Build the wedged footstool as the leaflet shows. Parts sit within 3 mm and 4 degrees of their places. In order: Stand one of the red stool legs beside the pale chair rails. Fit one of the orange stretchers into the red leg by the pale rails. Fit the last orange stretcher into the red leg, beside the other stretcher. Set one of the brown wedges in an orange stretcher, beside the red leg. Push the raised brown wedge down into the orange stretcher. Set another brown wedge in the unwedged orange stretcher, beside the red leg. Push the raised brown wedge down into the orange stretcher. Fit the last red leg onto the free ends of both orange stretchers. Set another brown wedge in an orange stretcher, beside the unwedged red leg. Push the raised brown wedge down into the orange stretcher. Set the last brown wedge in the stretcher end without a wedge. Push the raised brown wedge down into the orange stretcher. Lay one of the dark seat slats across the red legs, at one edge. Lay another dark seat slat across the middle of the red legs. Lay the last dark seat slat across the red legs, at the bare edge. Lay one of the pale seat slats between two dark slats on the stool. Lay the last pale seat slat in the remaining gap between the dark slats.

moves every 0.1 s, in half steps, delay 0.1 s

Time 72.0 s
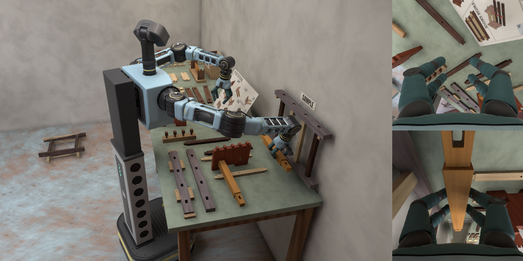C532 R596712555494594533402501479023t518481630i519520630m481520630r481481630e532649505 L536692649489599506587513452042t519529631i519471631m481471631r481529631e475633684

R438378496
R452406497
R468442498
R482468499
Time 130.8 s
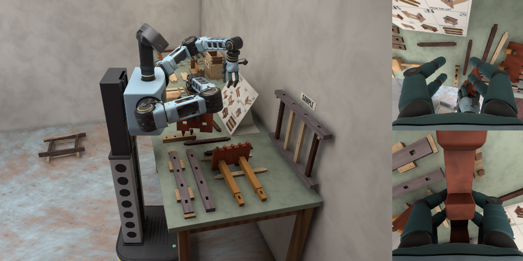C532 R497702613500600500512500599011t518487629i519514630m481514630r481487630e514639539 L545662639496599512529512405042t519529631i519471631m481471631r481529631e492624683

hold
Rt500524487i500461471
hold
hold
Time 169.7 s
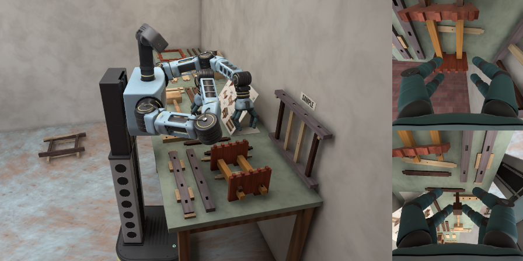C532 R510673566495597522403500475052t518466631i519534631m481514629r481485629e505642479 L557682556511594467596499529051t519534631i519466631m481465631r481534631e515632642

R603486364500498500500
R609496366502498500500
R611498370
R615500374500498500500
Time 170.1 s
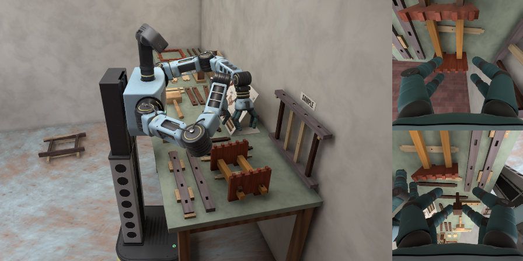C532 R526670545493597524403500474052t518466631i519534631m481514629r481485629e496645468 L557682556511594467596499529051t519534631i519466631m481465631r481534631e515632642

R620502375500498500500
R624504379500498500500
R626508383500498500500
R624518387500498498500
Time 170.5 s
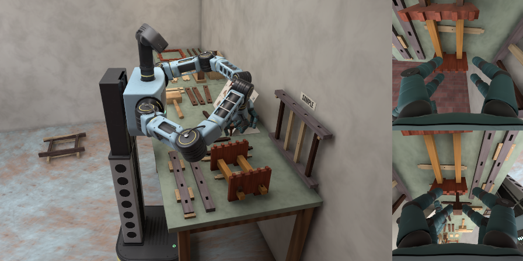C532 R545670526492597525404499473052t518466631i519534631m481514629r481485629e495646467 L557682556511594467596499529051t519534631i519466631m481465631r481534631e515632642

R623532389500498498500
R615560398
R606586406
R591614421498500498500
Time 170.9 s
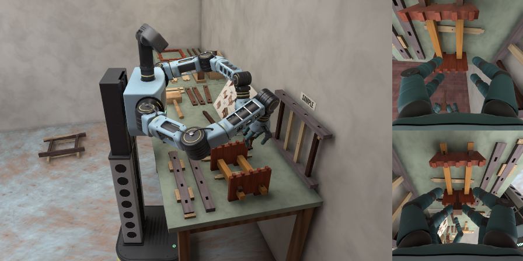C532 R566677508491596526404499471052t518466631i519534631m481514629r481485629e500647472 L557682556511594467596499529051t519534631i519466631m481465631r481534631e515632642

R574636439498500498500
R553650462
R535658486
R515648509
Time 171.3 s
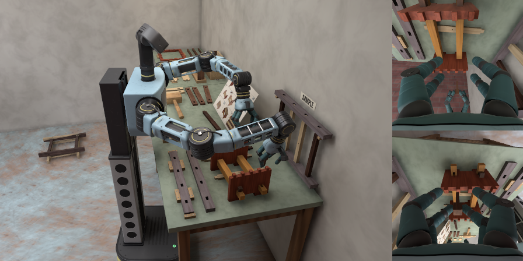C532 R575696501491596526404499471052t518466631i519534631m481514629r481485629e505654478 L557682556511594467596499529051t519534631i519466631m481465631r481534631e515632642

R500632526
R492606529
R492578523500500498500
R493548513
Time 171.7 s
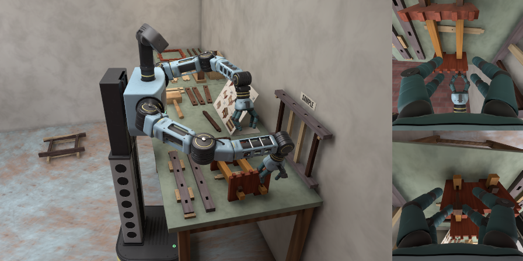C532 R576717504491596526404499471052t518466631i519534631m481514629r481485629e505661480 L557682556510594467596499529051t519534631i519466631m481465631r481534631e515632642

hold
hold
hold
hold
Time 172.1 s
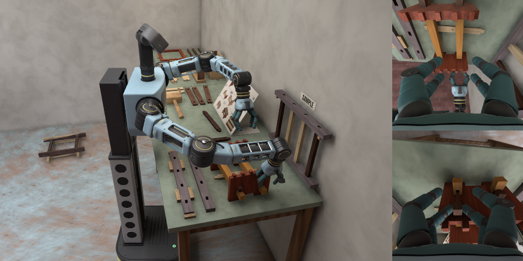C532 R576720504492596526404500471052t518466631i519534631m481514629r481485629e504662479 L557682556510594467596499529051t519534631i519466631m481465631r481534631e515632642

hold
hold
hold
R496498504
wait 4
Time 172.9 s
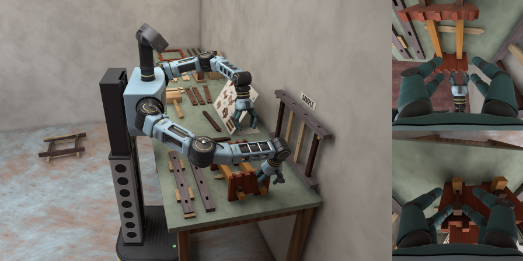C532 R576720505492596526404500471052t518466631i519534631m481514629r481485629e504662479 L557682556510594467596499529051t519534631i519466631m481465631r481534631e515632642

R496500504
R496506506
R496510506
R496514506500500498500
R496518504
R496520504
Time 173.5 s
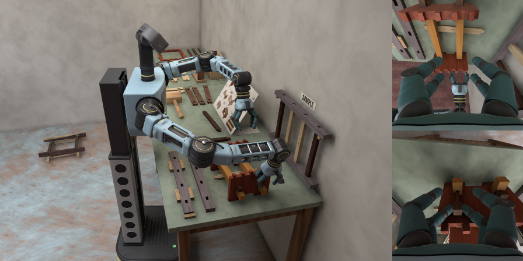C532 R576722505492596526404500471052t518466631i519534631m481514629r481485629e504663480 L557682556510594467596499529051t519534631i519466631m481465631r481534631e515632642

R496516504
hold
hold
hold
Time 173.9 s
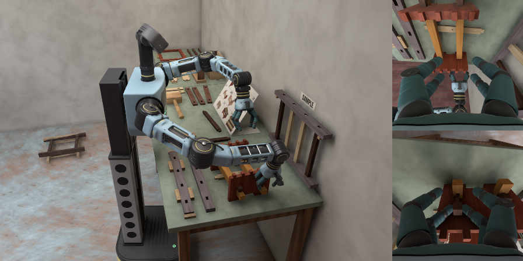C532 R576725506493596526404500471052t518466631i519534631m481514629r481485629e504664480 L557682556510594467596499529051t519534631i519466631m481465631r481534631e515632642

hold
Rt500505501i500495500m500504502r500496502
R496500502
Rt500505500i500495500
R498496502t500505500i500495500
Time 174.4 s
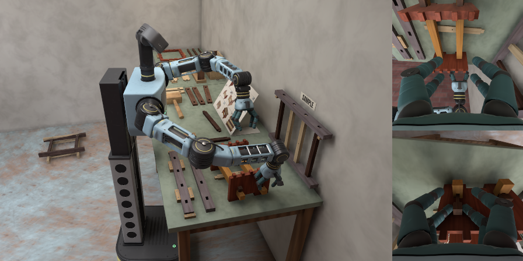C532 R576725506493596526404501471044t518470631i519531631m481517631r481483631e504664480 L557682556510594467596499529051t519534631i519466631m481465631r481534631e515632642

R498484500496500500500i500495500
R500472498494498498500m500507500r500493500
R500464498490498499500
R500464498490498499500
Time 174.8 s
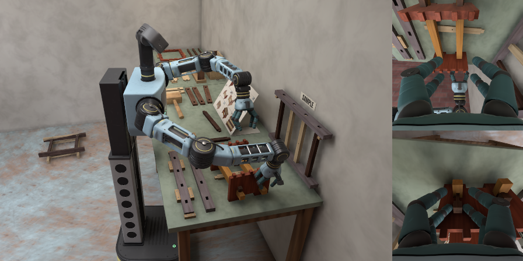C532 R576723505493597524404500471035t518474631i519526631m481521631r481479631e504663479 L557682556510594467596499529051t519534631i519466631m481465631r481534631e515632642

R498472500e508480503
hold
hold
hold
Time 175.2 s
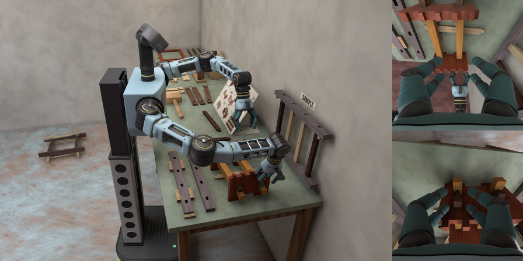C532 R576719505493598520405499470035t518475631i519525631m481525631r481475631e504660479 L557682556510594467596499529051t519534631i519466631m481465631r481534631e515632642

hold
hold
Rm500491501r500508501
hold
Rm500491501r500509501
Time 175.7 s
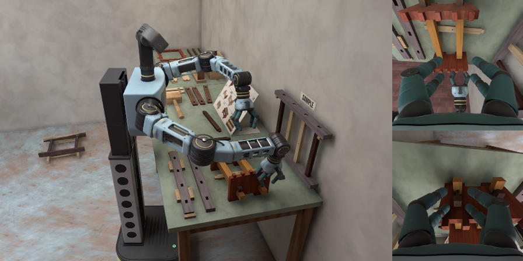C532 R576719505493598520405499470035t518475631i519525631m481518632r481481632e504660479 L557682556510594467596499529051t519534631i519466631m481465631r481534631e515632642

Rm500489499r500511499
Rr500510499
hold
hold
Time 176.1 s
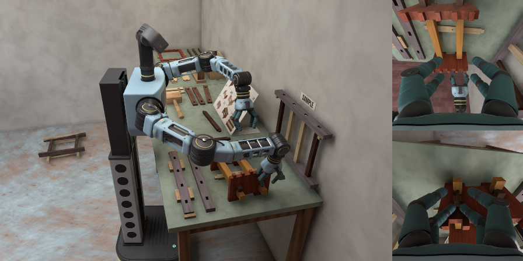C532 R576719505493598520405499470035t518475631i519525631m481509631r481491631e504660479 L557682556510594467596499529051t519534631i519466631m481465631r481534631e515632642

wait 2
R496506502
R496514502
R496522502
R496526502
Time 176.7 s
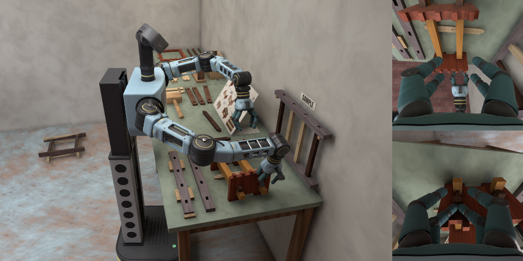C532 R576720505493598521405499470035t518475631i519525631m481509631r481492631e504661479 L557682556510594467596499529051t519534631i519466631m481465631r481534631e515632642

R496532502500500500500
R496536502m500498499r500498501
R496536502500500500500m500497499
R494532502r500497502
